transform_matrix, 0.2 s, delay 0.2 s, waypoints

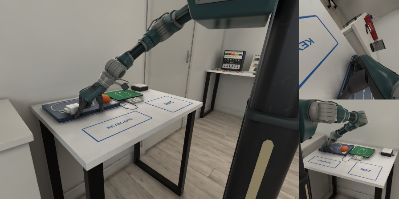R 507 74 766, 33 -4 -94, 13 99 1, 74, tips 13 -14 121, 14 105 124, 6 44 74, -10 40 66, -22 39 60. Base. Camera -39 430 1027, 53 -80 -30, -82 -56 5
matrix: -0.934 0.126 0.334 0.507 0.121 0.992 -0.035 0.074 -0.336 0.008 -0.942 0.766; gripper: 0.074; thumb: 0.013 -0.014 0.121; index: 0.014 0.105 0.124; middle: 0.006 0.044 0.074; ring: -0.010 0.040 0.066; little: -0.022 0.039 0.060
base: 0.000 0.000 0.000

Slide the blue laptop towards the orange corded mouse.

matrix: -0.932 0.128 0.339 0.497 0.119 0.992 -0.049 0.073 -0.343 -0.005 -0.939 0.792; gripper: 0.066; thumb: 0.012 -0.010 0.123; index: 0.009 0.097 0.125; middle: 0.006 0.044 0.073; ring: -0.010 0.041 0.067; little: -0.022 0.039 0.059
base: 0.000 0.000 -0.001
